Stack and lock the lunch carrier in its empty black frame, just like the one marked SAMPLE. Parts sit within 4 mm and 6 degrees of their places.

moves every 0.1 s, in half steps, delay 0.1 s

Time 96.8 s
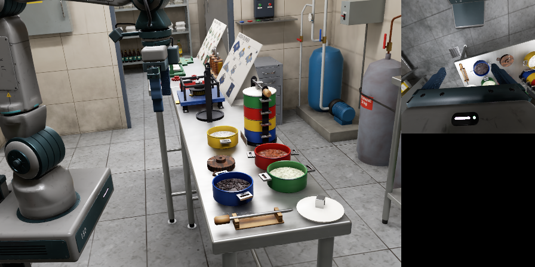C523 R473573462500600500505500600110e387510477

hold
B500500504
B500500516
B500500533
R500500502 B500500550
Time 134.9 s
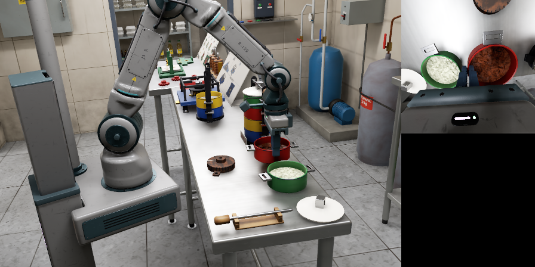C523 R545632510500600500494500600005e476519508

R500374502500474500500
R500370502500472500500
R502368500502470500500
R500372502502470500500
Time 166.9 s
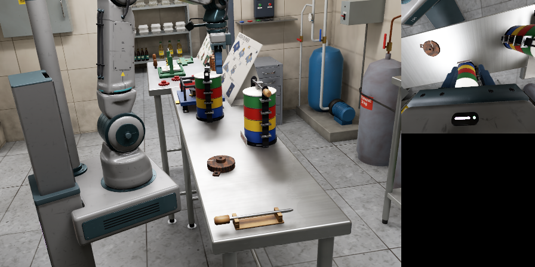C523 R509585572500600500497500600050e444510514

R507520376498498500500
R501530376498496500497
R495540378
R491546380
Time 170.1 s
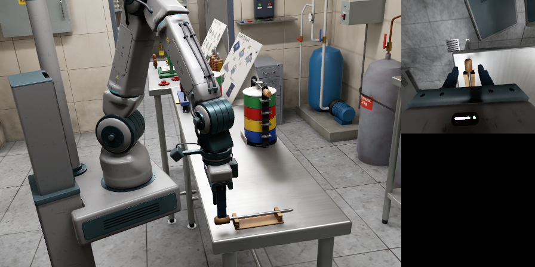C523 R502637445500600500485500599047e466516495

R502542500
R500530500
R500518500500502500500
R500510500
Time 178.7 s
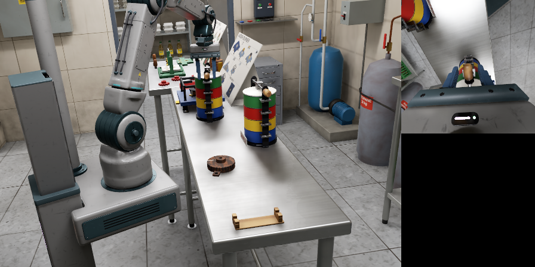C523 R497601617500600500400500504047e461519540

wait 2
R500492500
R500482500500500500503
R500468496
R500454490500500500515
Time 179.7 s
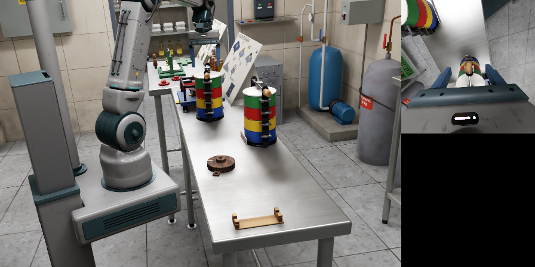C523 R497586613500600501400500504082e458517536

R499460472
R500474482
R500488490
hold
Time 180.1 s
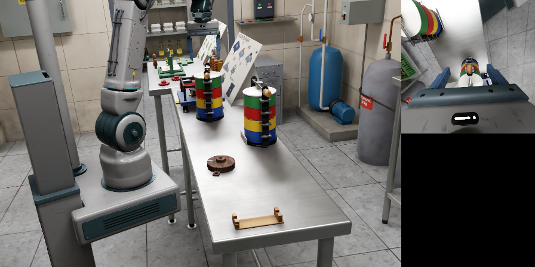C523 R497579608500600501400500504088e454514531

hold
hold
hold
hold
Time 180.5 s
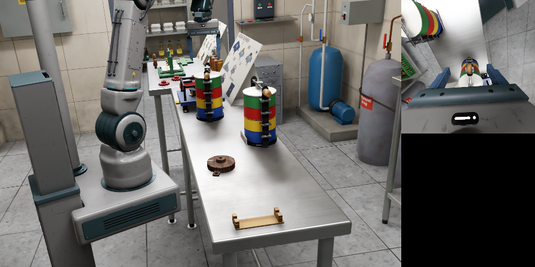C523 R497579607500600500400500504088e454514530

hold
hold
hold
hold
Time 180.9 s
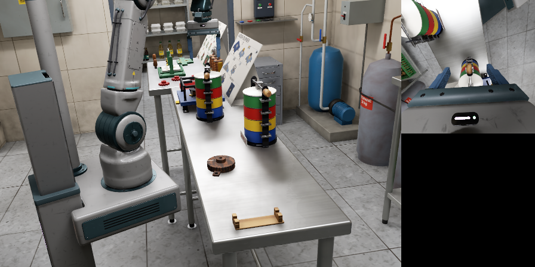C523 R497579607500600500400500504088e454514530

done
